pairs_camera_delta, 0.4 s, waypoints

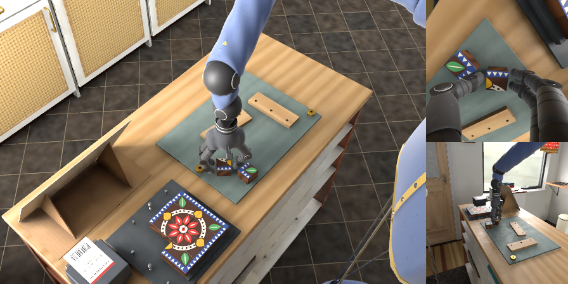R 33 68 1393, -1 61 79, -100 3 -4, 53, tips 0 -38 176, 15 37 178, -15 37 178. Base. Camera 1189, 1 -61 -79

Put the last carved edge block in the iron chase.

position x=+0 y=+0 z=-1 rotation rx=+0.0 ry=-0.2 rz=+0.1 grip=-9 thumb thumb_x=+0 thumb_y=+5 thumb_z=+0 index index_x=+0 index_y=-5 index_z=+0 middle middle_x=+0 middle_y=-5 middle_z=+0
